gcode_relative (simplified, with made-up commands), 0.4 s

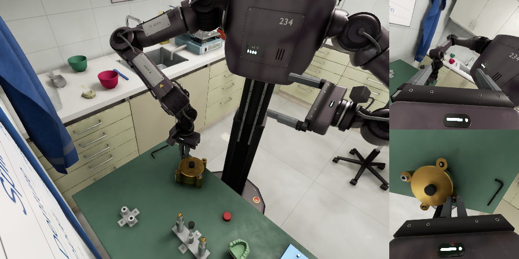R 306 -201 957, -1 0 -100, -8 -100 0, 11. L 342 78 1339, -29 -95 -7, -87 23 44, 110. Camera 860 34 1631, -70 -25 -67, -37 93 4

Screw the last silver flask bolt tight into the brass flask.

T1 G91 G1 X0.0 Y-0.1 Z0.0 A0.0 B0.0 C-1.3 S21.2
T2 G91 G1 X0.4 Y0.1 Z-0.1
